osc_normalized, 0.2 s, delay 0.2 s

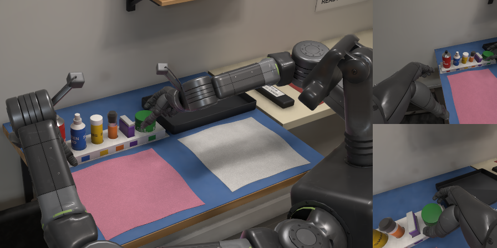R 693 -81 64, 54 35 -76, 54 -84 0, 72, tips 15 3 124, 24 90 126, 6 90 126, -10 41 60, -22 40 54. L 602 295 191, -6 -45 -89, -99 12 0, 96, tips 15 12 123, 21 -106 124, 4 -106 125, -13 -107 122, -28 -104 102. Base. Camera -199 911 880, 52 -67 -53, -77 -64 5

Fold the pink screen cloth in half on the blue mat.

[-0.082, -0.035, 0.099, -0.007, 0.015, 0.014, -0.53, 0.000, 0.000, 0.000, 0.000, 0.000, 0.000, 0.000, 0.000, 0.000, 0.001, 0.002, 0.010, -0.003, 0.001, 0.008, -0.011, -0.099, -0.096, 0.111, -0.034, -0.061, -1.00, 0.000, 0.000, 0.000, 0.000, 0.000, 0.000, 0.000, 0.000, 0.000, 0.000, 0.000, 0.000, 0.000, 0.000, 0.000, 0.000, 0.000, 0.000]
